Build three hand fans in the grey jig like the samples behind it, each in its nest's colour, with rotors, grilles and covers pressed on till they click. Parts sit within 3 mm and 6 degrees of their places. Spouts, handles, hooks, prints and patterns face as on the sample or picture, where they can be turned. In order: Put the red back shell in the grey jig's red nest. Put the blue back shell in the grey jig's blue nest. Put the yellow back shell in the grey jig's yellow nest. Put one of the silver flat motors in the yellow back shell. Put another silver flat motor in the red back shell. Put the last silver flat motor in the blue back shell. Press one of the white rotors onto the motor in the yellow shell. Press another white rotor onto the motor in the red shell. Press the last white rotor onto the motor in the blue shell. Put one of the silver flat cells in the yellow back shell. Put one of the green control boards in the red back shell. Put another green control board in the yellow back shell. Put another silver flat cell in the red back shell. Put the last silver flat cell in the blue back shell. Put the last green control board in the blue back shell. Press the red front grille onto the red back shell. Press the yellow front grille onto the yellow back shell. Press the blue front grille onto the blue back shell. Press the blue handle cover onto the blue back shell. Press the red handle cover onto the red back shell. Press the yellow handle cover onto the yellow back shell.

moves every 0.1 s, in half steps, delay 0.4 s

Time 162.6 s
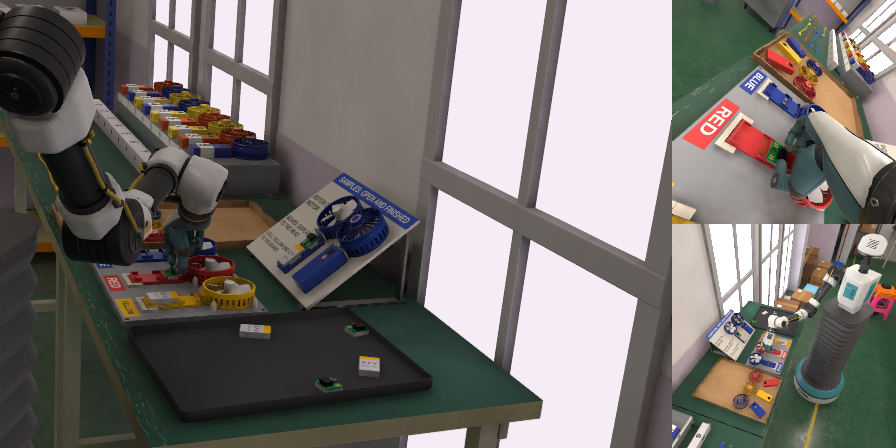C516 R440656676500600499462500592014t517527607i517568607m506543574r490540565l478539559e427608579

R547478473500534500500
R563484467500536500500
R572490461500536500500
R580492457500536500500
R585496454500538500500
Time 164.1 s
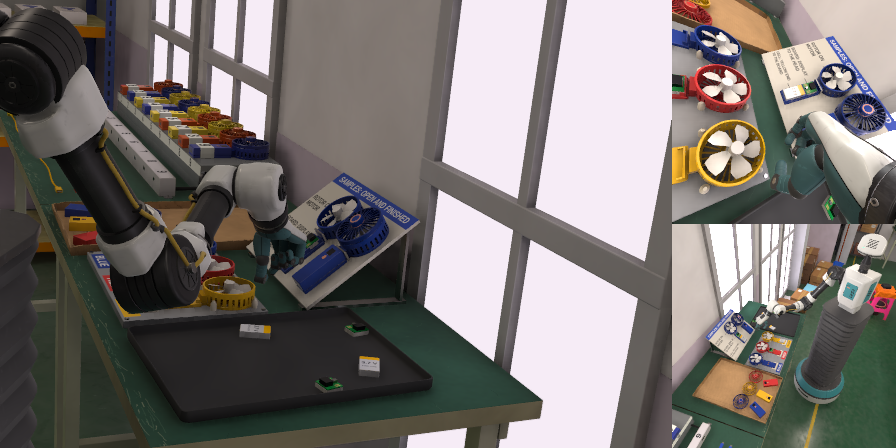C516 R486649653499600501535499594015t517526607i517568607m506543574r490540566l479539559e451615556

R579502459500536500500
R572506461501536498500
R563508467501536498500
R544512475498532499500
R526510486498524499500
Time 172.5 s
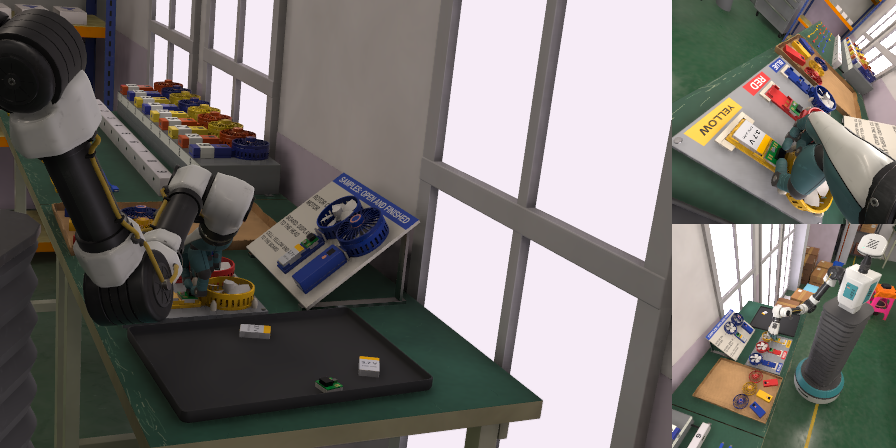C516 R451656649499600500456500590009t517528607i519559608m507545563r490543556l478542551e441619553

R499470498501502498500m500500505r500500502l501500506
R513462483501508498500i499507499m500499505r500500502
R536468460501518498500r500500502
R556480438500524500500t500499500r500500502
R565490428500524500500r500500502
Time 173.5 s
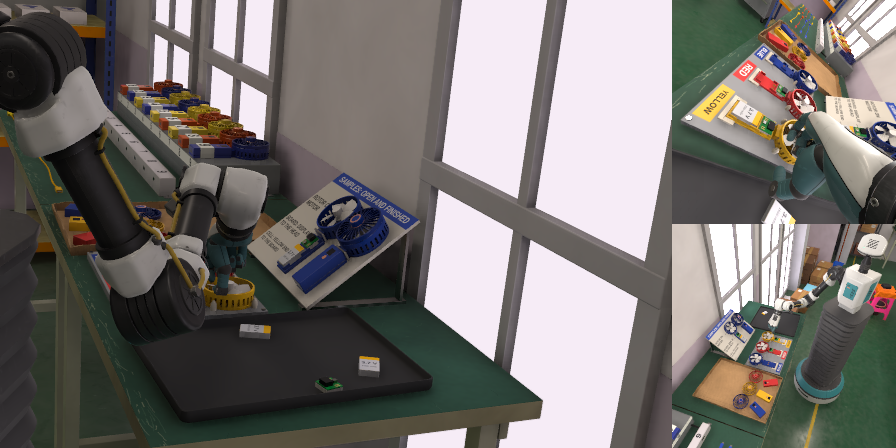C516 R464650636501600500472500596027t516518606i516576607m507543574r490541564l479540559e453618540

R535516464500518500500
R518514480500512500500
hold
hold
R499498502
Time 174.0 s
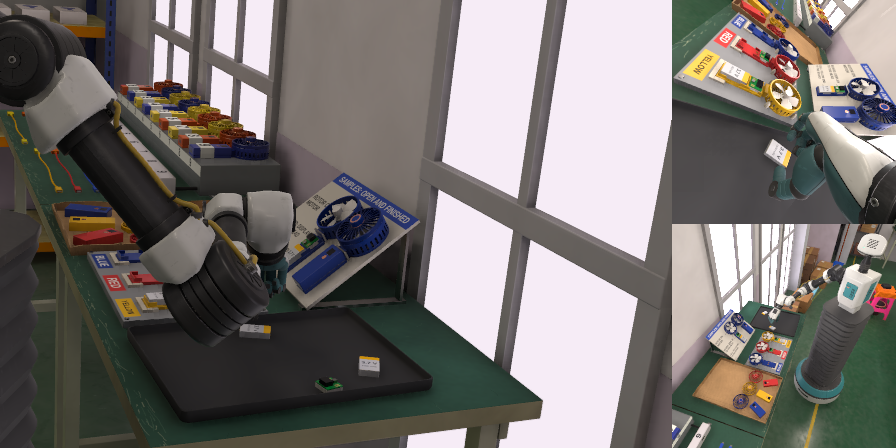C516 R479653620500600500492500600027t516518606i516576607m507543574r490540566l479540559e473604517

hold
hold
hold
hold
hold
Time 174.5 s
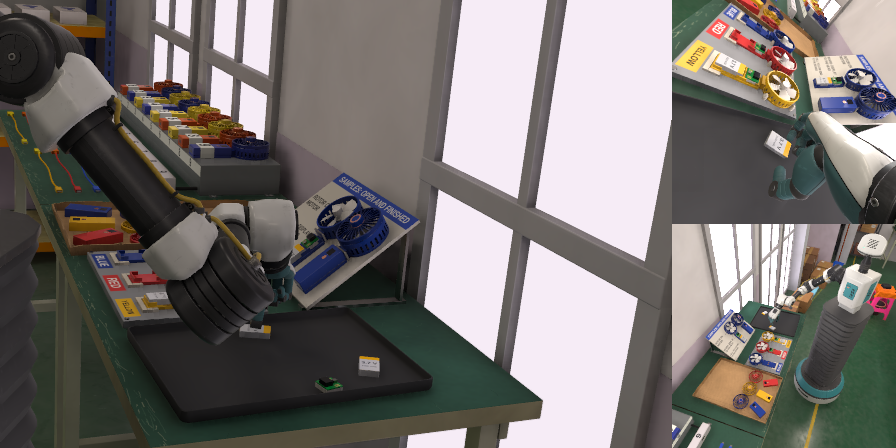C516 R481654618500600500495500600027t516518606i516576607m507543574r490540566l479540559e475602514

R497498503
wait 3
R498512499500502500500
R498524499499504502500
R498526499
R499520502
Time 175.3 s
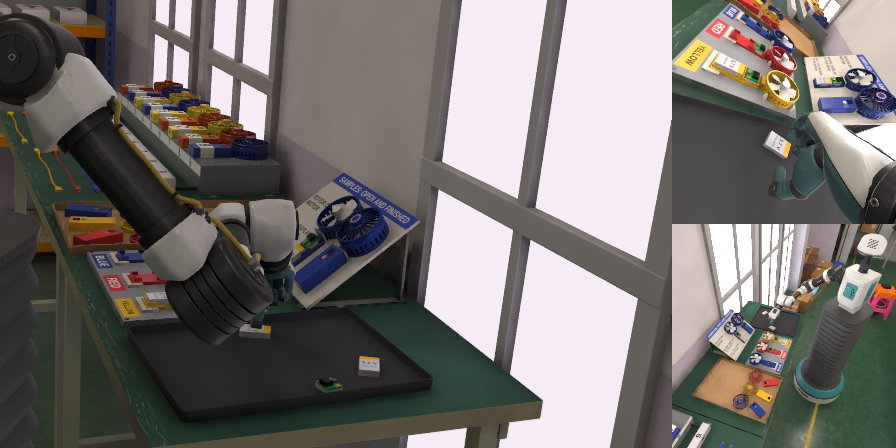C516 R481654618501600500495500600027t516518606i516576607m507543574r490540566l479540559e474603515

R500518500
R501516496
R503508488
R506502479
R507502475
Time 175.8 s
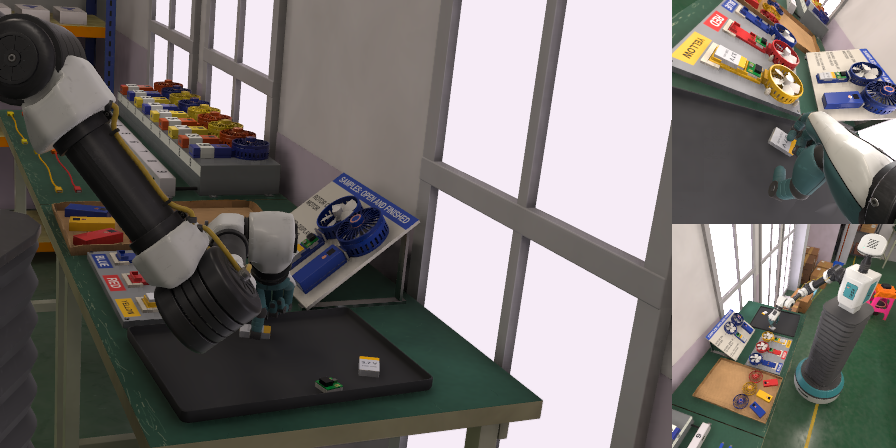C516 R481659618499600500497500600027t516518606i516576607m507543574r490540566l479540559e471606515

R508500477498500499500i500501501
R504490486i500501502
R499482496
R495482503
Ri500499499
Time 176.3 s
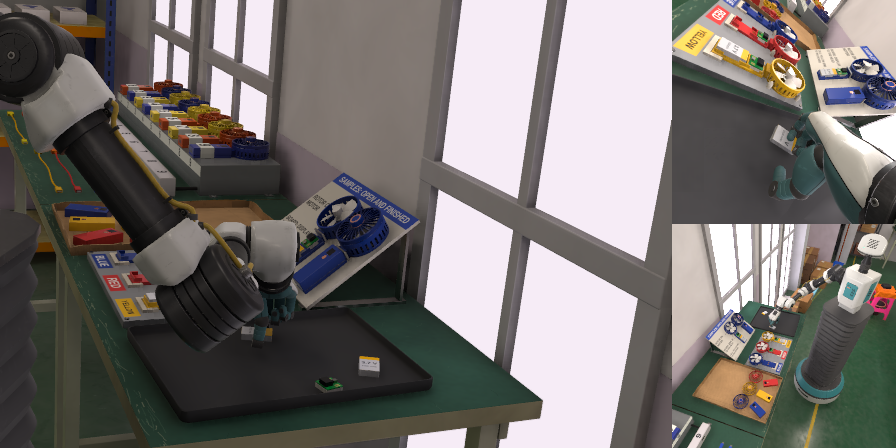C516 R483661615500600501497499600027t516518606i516576606m507543574r490540566l479540559e474603511

Ri500499499
hold
hold
R500482508
R499468518
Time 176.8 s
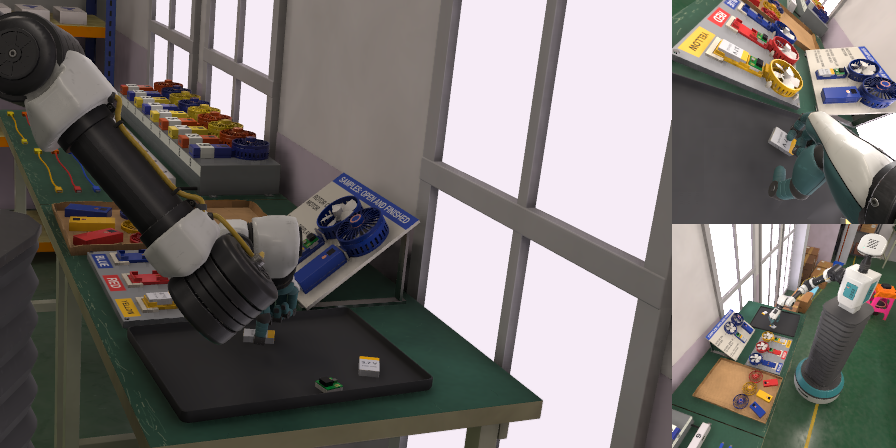C516 R483659614500600500497500600027t516518606i516577608m507543574r490540566l479540559e476600511

R497478534
R495498542
R494506531
R496500514
hold
hold
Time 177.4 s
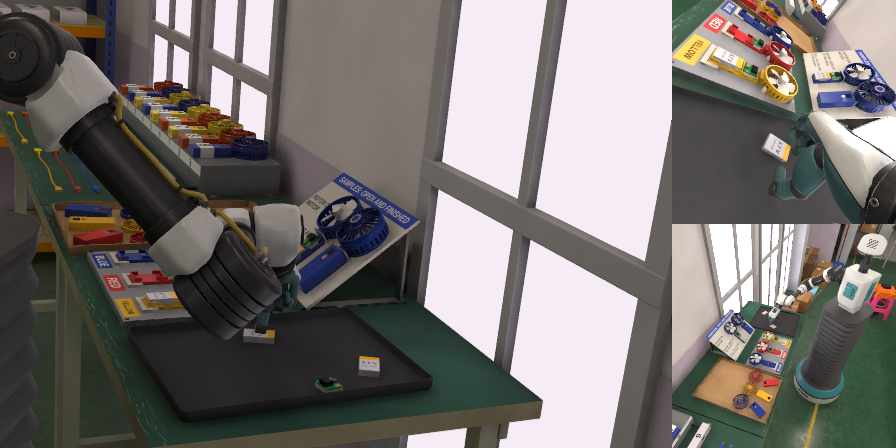C516 R483655617500600500497500600027t516518606i516576607m507543574r490540566l479540559e476601514

hold
hold
hold
R500508500501498498500
R501518496
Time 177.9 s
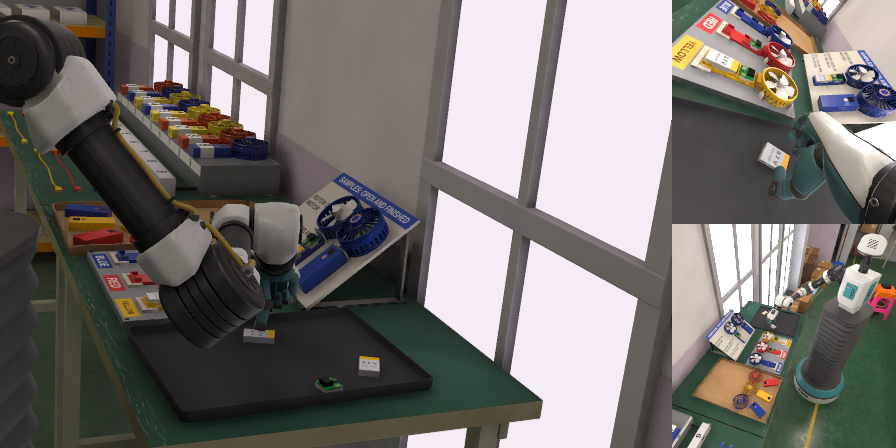C516 R483656621500600500497500600027t516518606i516576607m507543574r490540566l479540559e472606518

R501524496502498501500
R499524498
R498524501500500500500
R498522501
R498512501
hold
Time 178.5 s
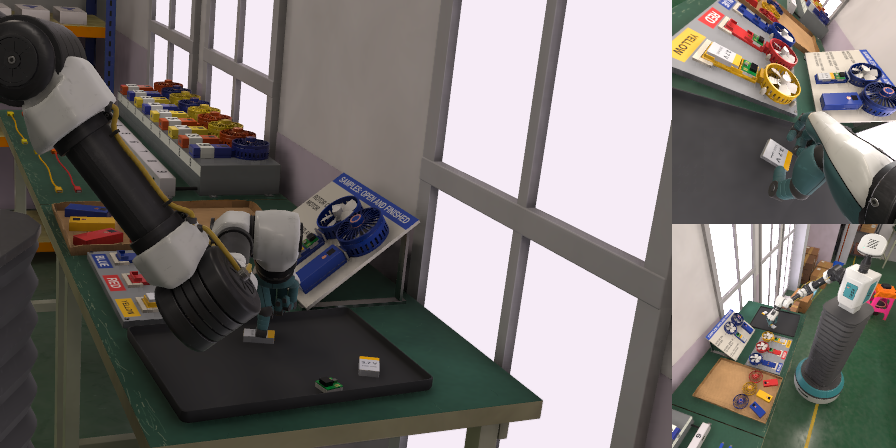C516 R483660620500600500496500600027t516518606i516576607m507543574r490540566l479540559e471607518

hold
Rt500505500i500496500
hold
Ri500496500
Ri501496501
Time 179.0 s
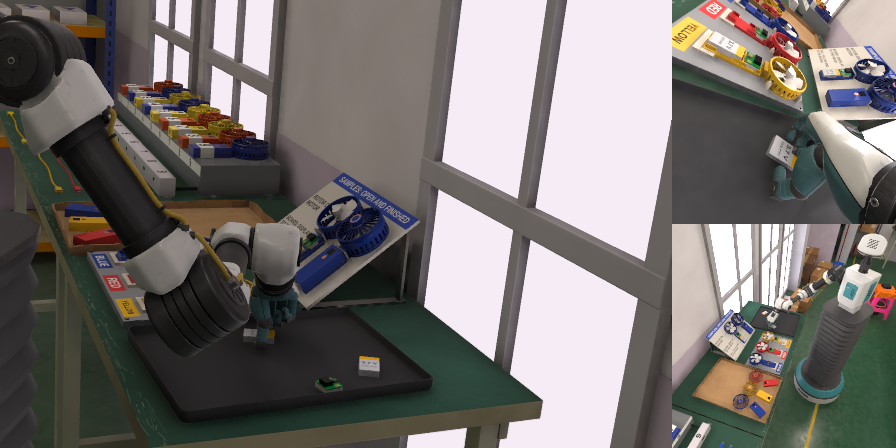C516 R483664621500600501496499600026t516518606i516576607m507543574r490540566l479540559e468609519

Ri501496501
Rt500498501i500496501
Rt500496500i500496500
Ri500495500
hold
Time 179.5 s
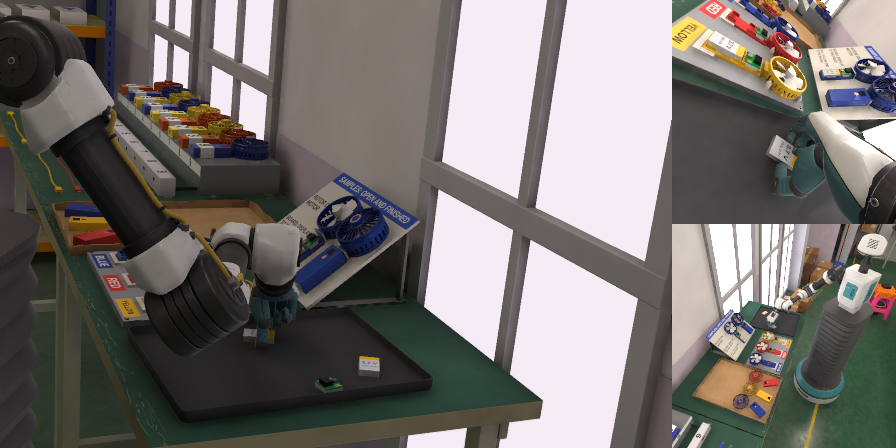C516 R483664621500600501496499600019t516523606i517570607m507543574r490540566l479540559e468609519

Ri500496500
Ri500498501
Rt500502500i500499500
Rt500505499i500497499m500500497r500500497l500500498
hold
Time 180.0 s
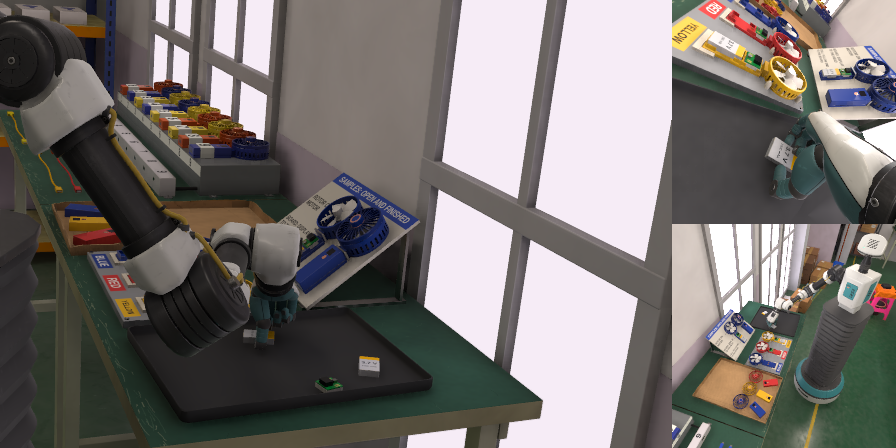C516 R483664621500600501496499600020t516520606i518565607m507543574r490540566l479540559e468609519

R498486501t501505499i501495498m500500497l500500497
R494462507500496500500m500500497r500500497
R475442524500492500500t500503499m500500497l501501498
R448438548500488500500m500500497r500500497l501501498
R426450567498486499500t499502499m500500497r500500497l500501498
R415466579498486499500
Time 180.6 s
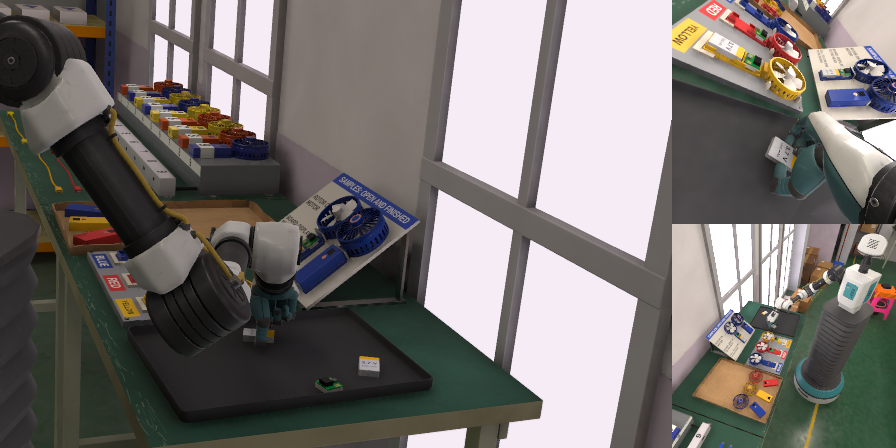C516 R483663621500600500496500600016t517523606i518565608m507543571r490540563l479540557e468609518

R412478582500486500500m500500497r500501497l500500498
R412484582500486500500
R414488581500486500500m500501497l500501498
R412490580500488500500
R413490578500488500500r499501499l500501498
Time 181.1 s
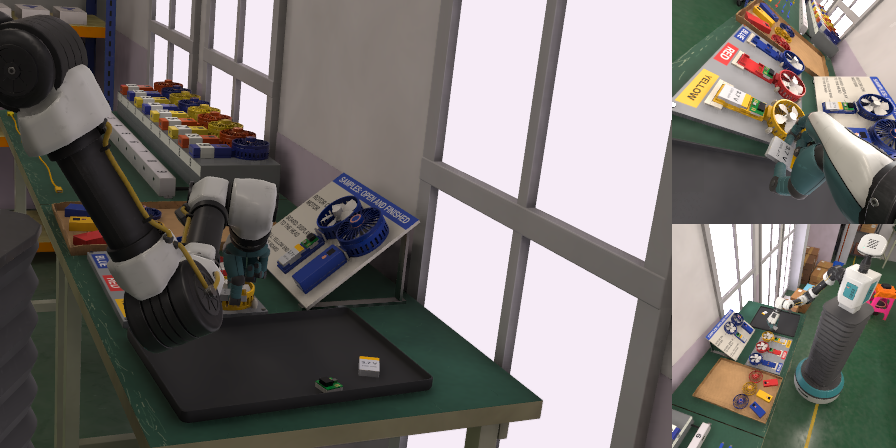C516 R468651635500600500485500599016t517523607i518565608m507543566r491540559l479541554e459616532

R411492578501486498500
R413500578501486498500
R415512577502486501500t499502499m500501499r500502499
R430524562502486501500
R455536538502488501500
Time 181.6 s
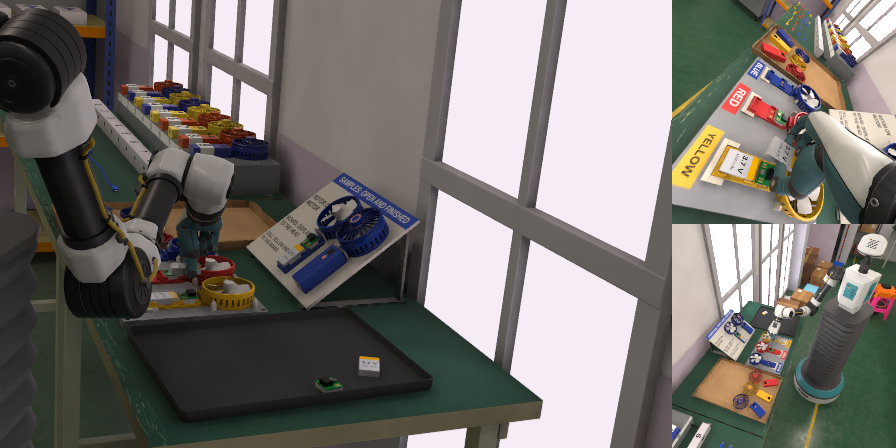C516 R446649656500600499473501596017t517523607i518565608m507544563r490541557l478542551e434620558

R479532517
R491516504
hold
R499496498501500498500
hold
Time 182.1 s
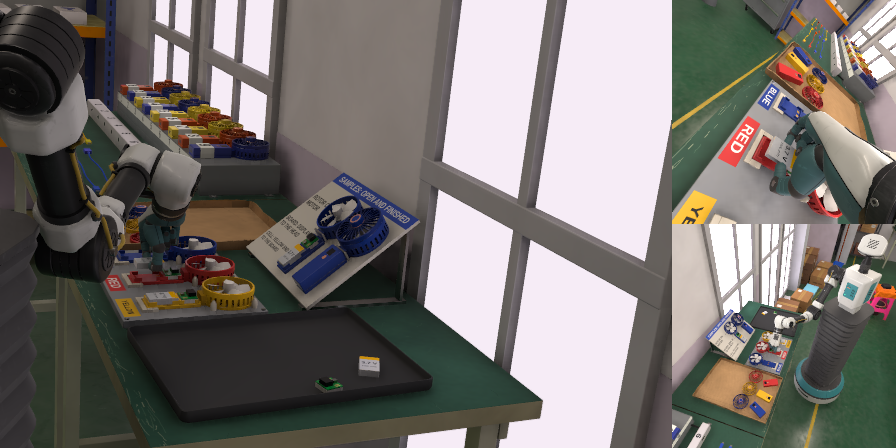C516 R429655671500600499462501592017t517523607i518565608m507545562r490543556l478542551e419613574

hold
hold
hold
hold
hold
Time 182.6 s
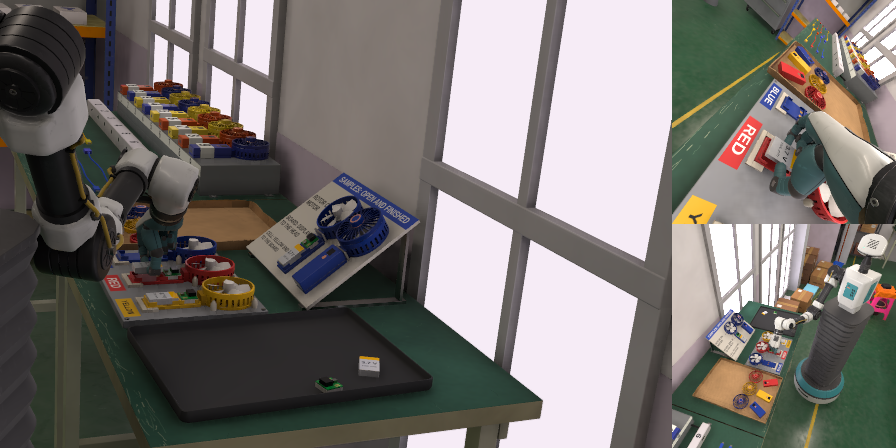C516 R428656672500600500462500592017t517523607i518565608m507545562r490543556l478542551e419613574

R499496496
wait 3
R499498498
R499502498499500502500
R499508498
R499512498
R497514497
R497512497
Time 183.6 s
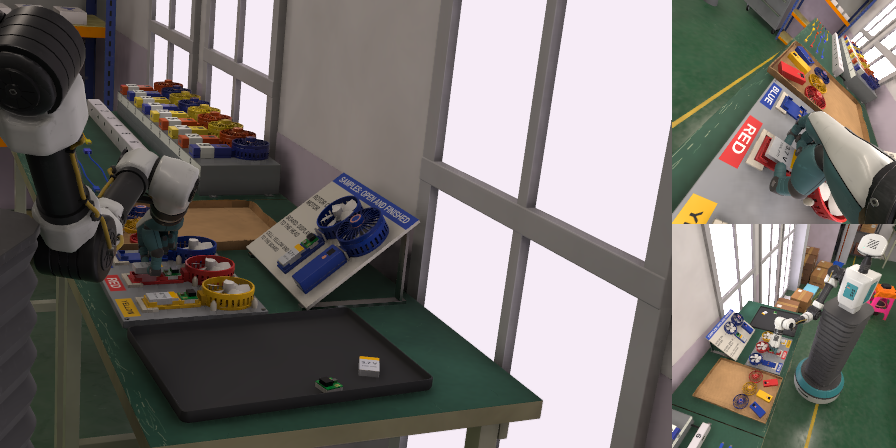C516 R428656671500600500462500592017t517523607i518565608m507545562r490543556l478542551e419613574

hold
R499502498
hold
hold
R499498498t499501499i500497499
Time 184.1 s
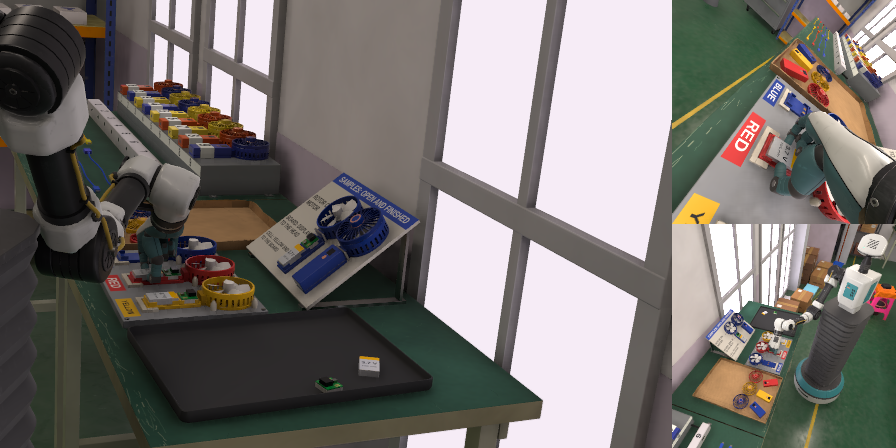C516 R428660671499600500462500592017t517523607i518565608m507545562r490543556l478542551e419613574

R499496498t500500501i500499500
Rt500498500i500502500
R498496499t500495501i500504500
Rt499493500i499509500m500499503r500499502l500499501
Rt498493500i498510500m500499506r500496504l500498505
Ri499506500r500499505l500499504
R497486497502504499500t500499499m500500506r500499503l501498504
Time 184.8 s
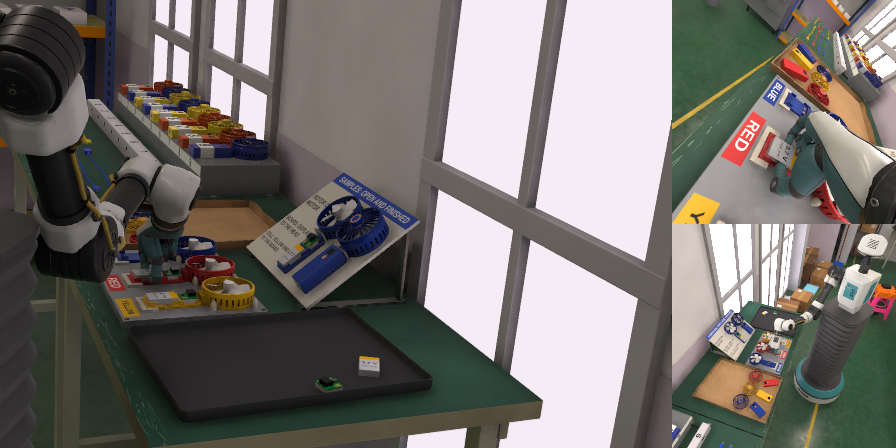C516 R429660671499600500462500592019t516522607i518567608m507545562r490543556l478542551e419613574

R499466496502508499500t501502500m500500506r500501505l501499504
R512452487501520498500l501499504
R537450471500536500500t501502500m500499504
R561462450500550500500r500500502l500500502
R582474435500556500500
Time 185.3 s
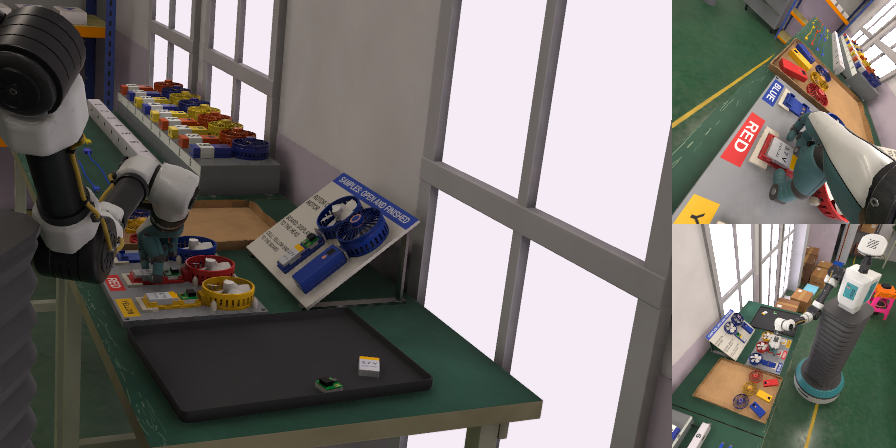C516 R428659671500600500463500593030t515516607i516576608m507544569r490541561l478540555e419613573

R592484427500556500500r500499501
R599492425500554500500r500499501
R597496424500552500500
R597498424498552499500
R597498424498550499500
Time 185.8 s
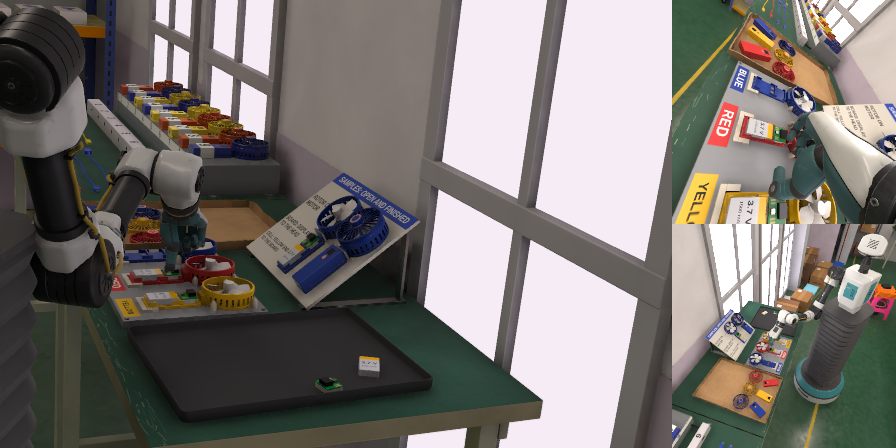C516 R445649658500600501505499600027t516518607i516576608m507543574r490541565l479539559e423620560

R597496424500548500500
R597498423500548500500
R597498424500548500500
R596498426498548499500
R599496425498550499500
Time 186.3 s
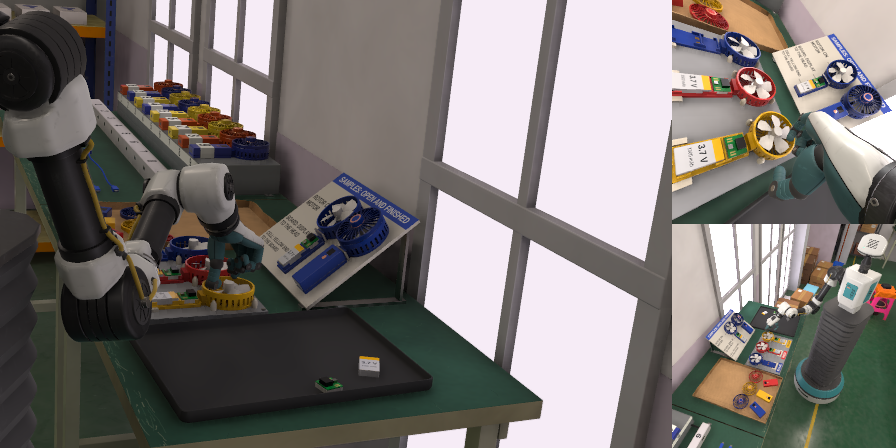C516 R469649641500600500545500589027t516518607i516576608m507543574r490540566l479539560e436623547

R597496424500550500500
R599498425501550498500
R597500424500552500500
R597502424500556500500
R591508431498556499500
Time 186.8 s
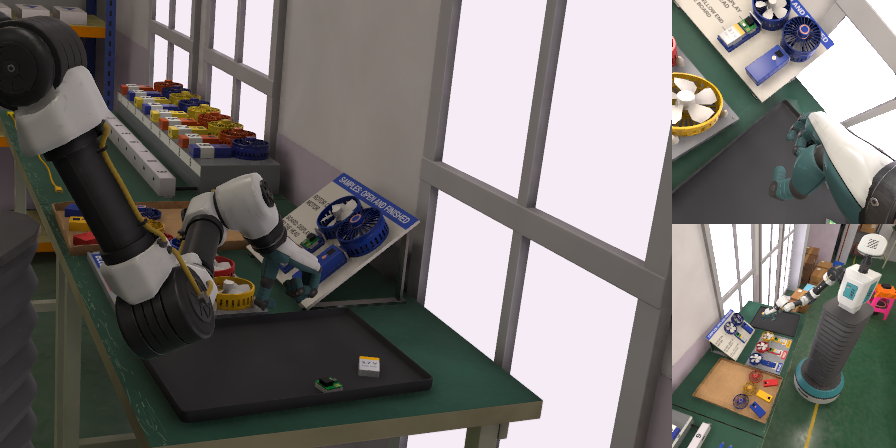C516 R495649621500600500579500562027t516518607i516576608m507543574r490540566l479539560e457617530

R581518439498556499500
R560524454500548500500
R533526476501536498500
R513520491499522498500
R501510498498510499500
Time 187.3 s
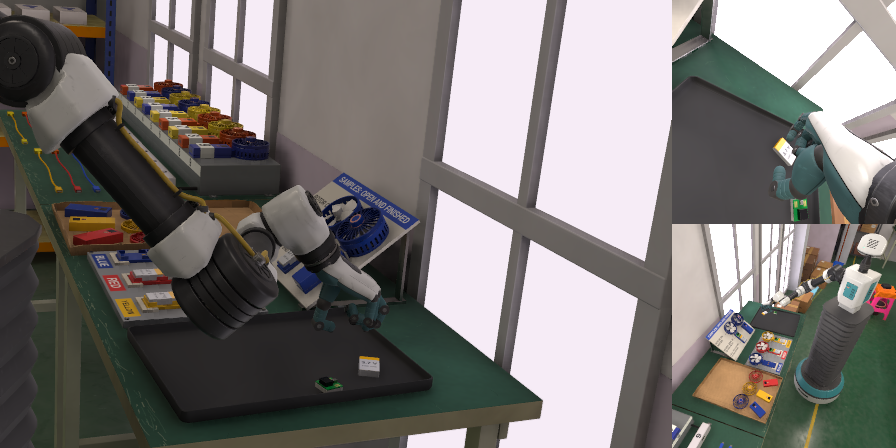C516 R520651603500600500598500519027t516518607i516576608m507543574r490540566l479539560e475602518

hold
hold
hold
hold
hold
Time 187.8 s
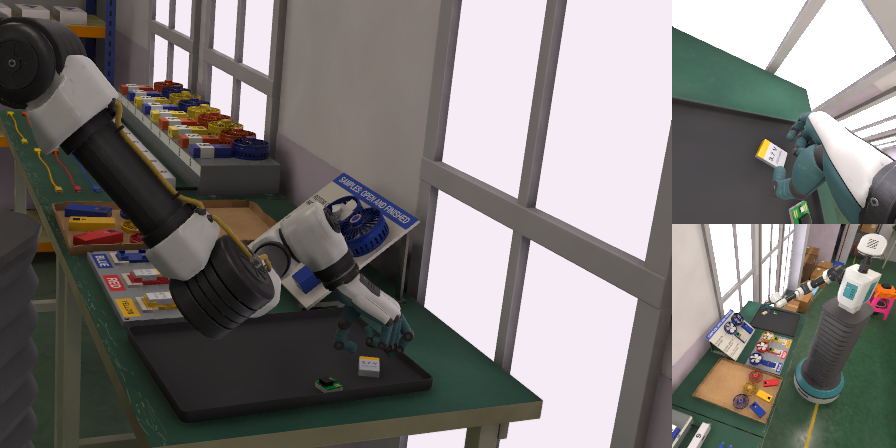C516 R527656598500600500600500495027t516518607i516576608m507543574r490540566l479539560e474604521

hold
R497496503
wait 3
R501506504
R500516508
R498524508
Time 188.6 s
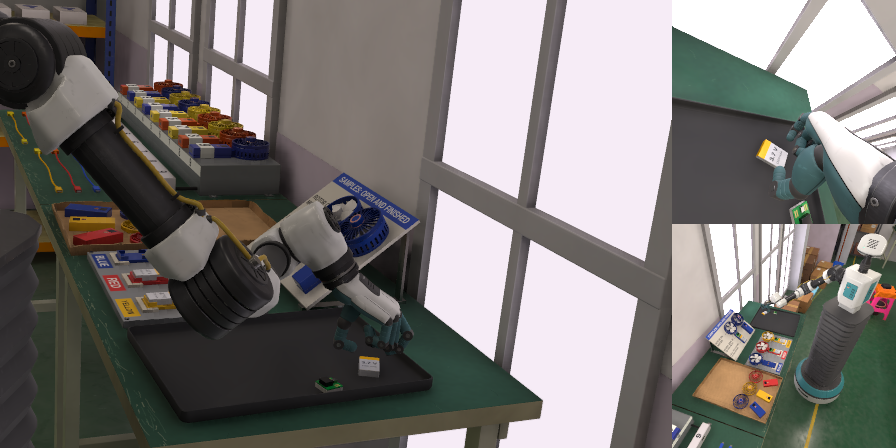C516 R527656598500600500600500496027t516518607i516576608m507543574r490540566l479539560e474604522

R497526505
R498524501
R498522499
R498512499
hold
hold
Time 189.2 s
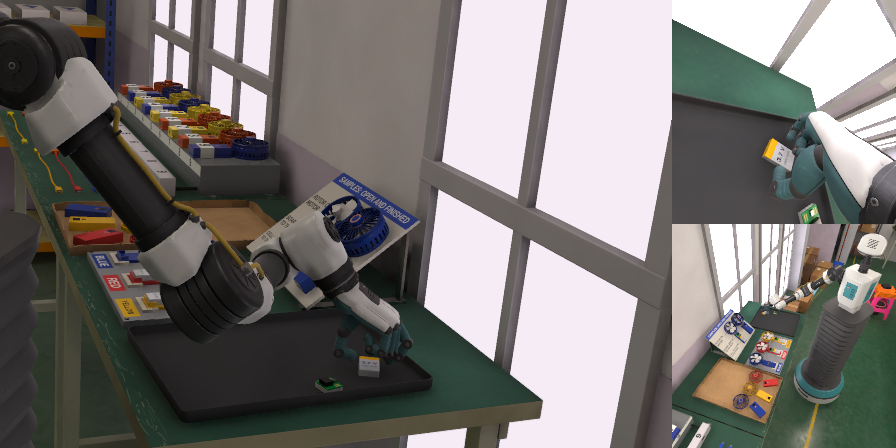C516 R527661599500600500600500495027t516518607i516576608m507543574r490540566l479539560e471607525

Rt500505500i500495501
hold
Ri501495500
Ri501495500
Ri501495500
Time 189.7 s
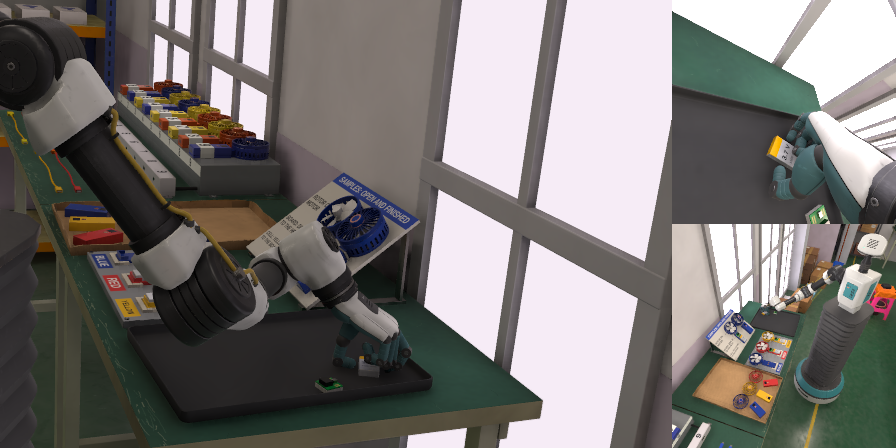C516 R527664599500600500600500496026t516518607i516576607m507543574r490540566l479539560e469609526

hold
Rt501502500
Rt501501499m500500499
Rt500503499i500497499m500500497r500500497l500500498
Rt500503499l501500497
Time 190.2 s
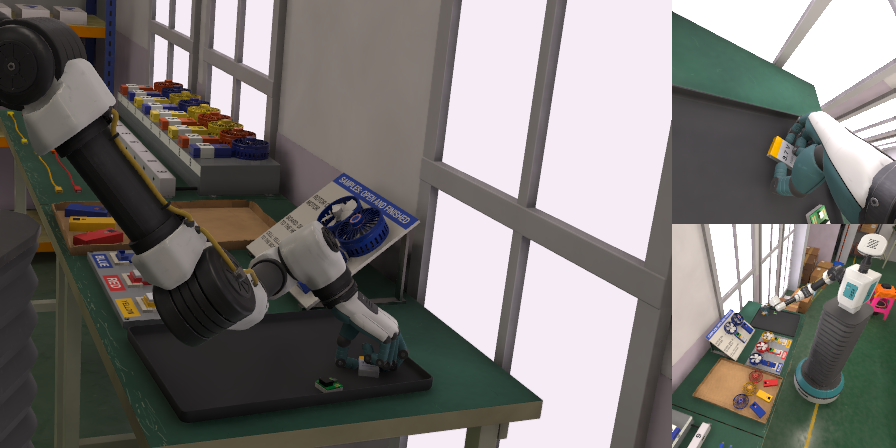C516 R527664599500600500600500496018t516523606i518568607m507543574r490540566l479539560e469609526

R498496499t500504499i500495499m500500497
R498478499500502500500t500504499i501495499m500500497r500500497l501501497
R497456503500506500500m500500497r500500497
R488438515500516500500m500500497l500500498
R478434529500526500500i501494498m500500497r500500497l500500498
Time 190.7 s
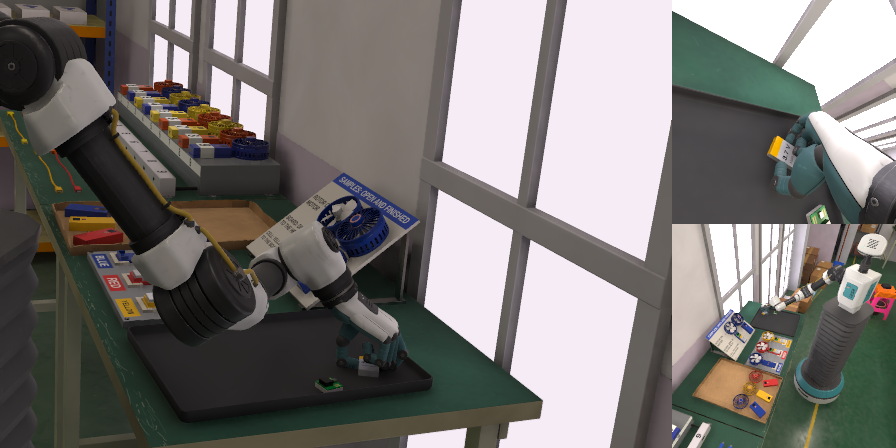C516 R527664599500600500600500496016t517525606i517567607m507543572r490540563l479539557e469609526

R471446538500530500500
R471458540498530499500m500500497r500501497l500501498
R478476527498526501500
R487486517499518502500
R495494505500510500500m500501498r499501499l500501498
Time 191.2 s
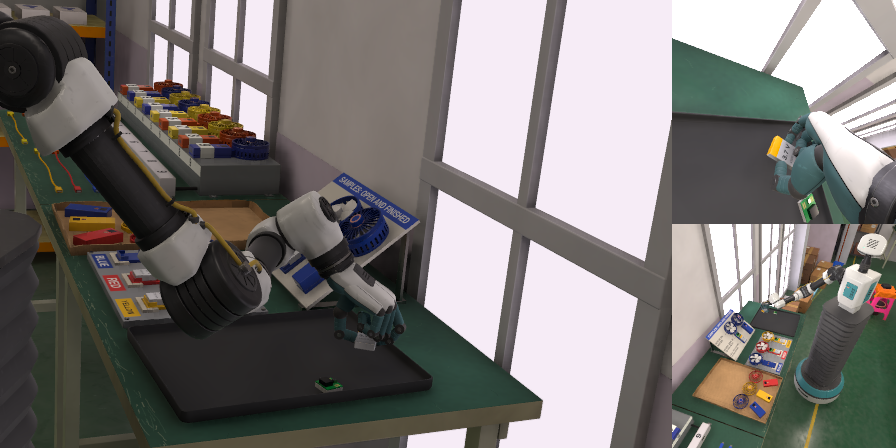C516 R524652603500600501598500482015t517525606i518567608m507543567r491540560l479540554e470608529

hold
hold
Rm500501499r500501499
hold
hold
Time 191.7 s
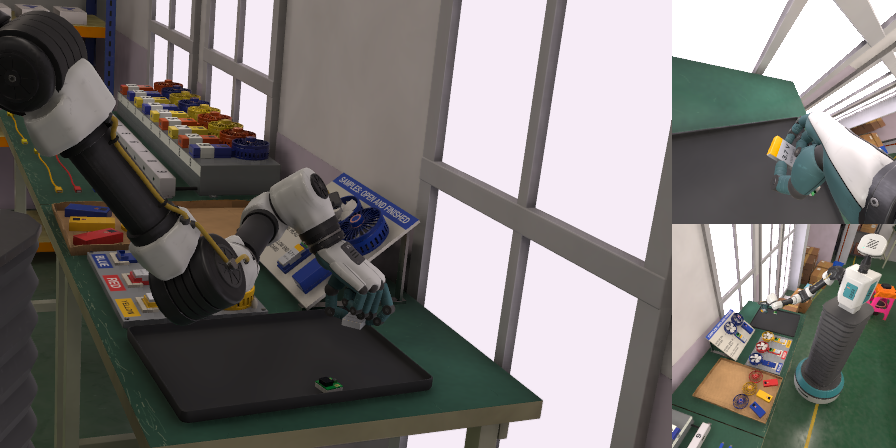C516 R521649608500600500594500466015t517525606i518567608m507544564r490541557l478541552e465610543

B502503499
R498496499 B505508496
B508513493
B511518491
B514522490
B516526488
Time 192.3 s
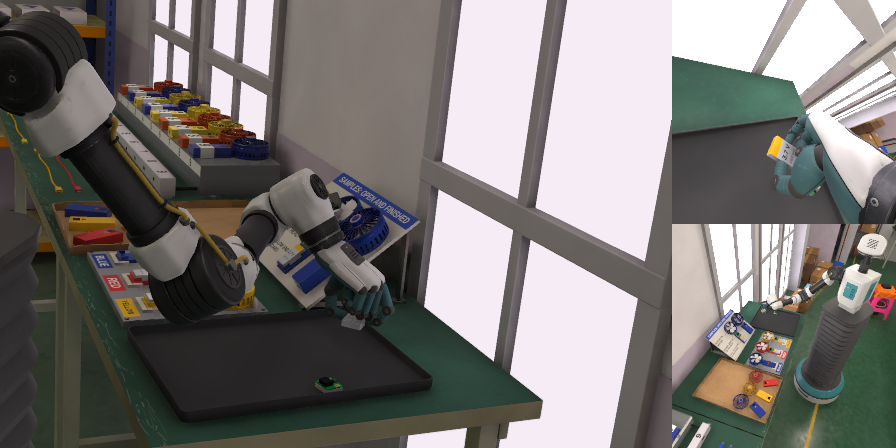C516 R520649608499600500594501466016t517525606i518567608m507545563r490542556l478541551e464610543

B519530486
B521534484
B524537481
B526540480
B528544479
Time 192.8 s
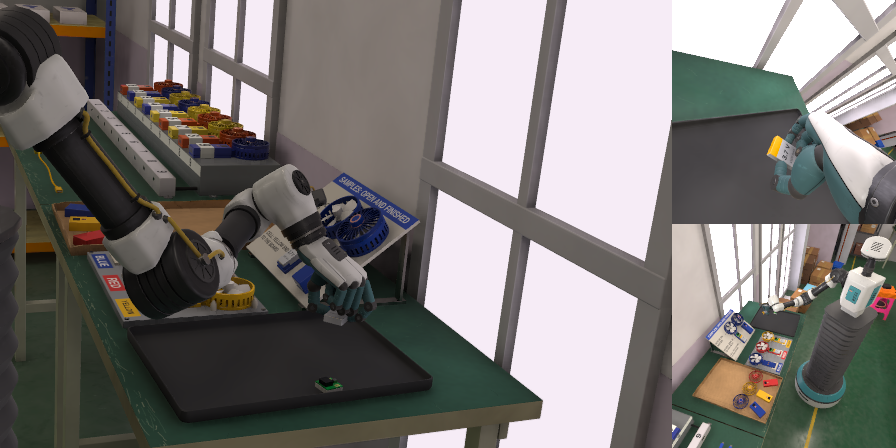C516 R513648611500600500593500462016t517525606i518567608m507545563r490542556l478541551e455611547

B530547477
B532550475
B534553474
B536555473
B537557472
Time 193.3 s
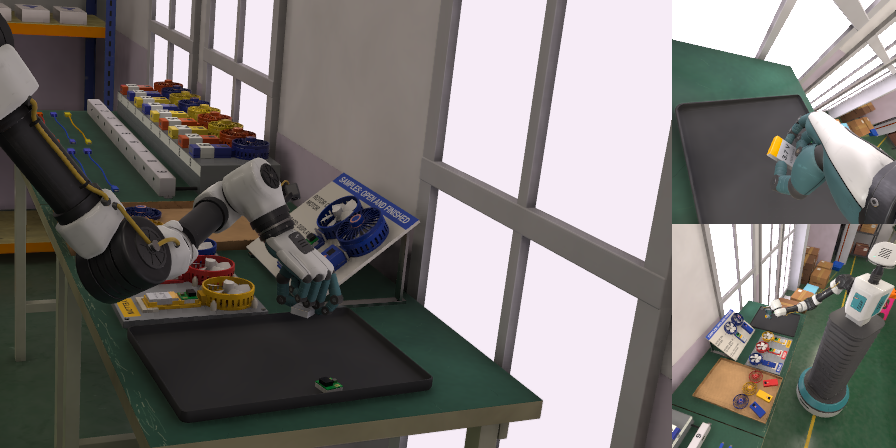C516 R499648617500600500590500456016t517525606i518567608m507545563r490542556l478541551e438610557

B539560470
B539560470
B540561470
B541564469
B541563469
